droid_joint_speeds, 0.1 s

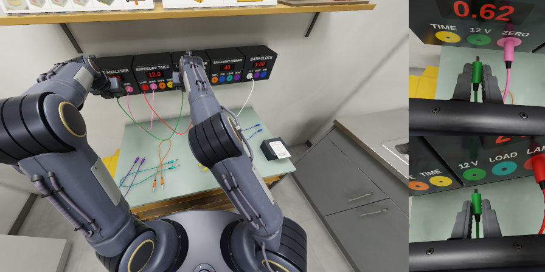R joints 123 -62 118 51 43 50 1, 673 111 375, 64 29 -71, 21 -96 -20, 12. L joints -24 25 -52 73 12 45 -17, 613 410 373, 61 13 -78, 21 -98 0, 12. Torso joints 571. Base. Head 0 50. Camera 51 2 740, 64 0 -77, 0 -100 0

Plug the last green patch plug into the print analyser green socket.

[0.17, -0.11, 0.01, -0.32, 0.01, 0.12, 0.08, 1.00, 0.21, 0.16, 0.11, -0.27, 0.12, 0.10, -0.04, 1.00, 0.000, 0.000, 0.000, 0.00, 0.00, 0.00]
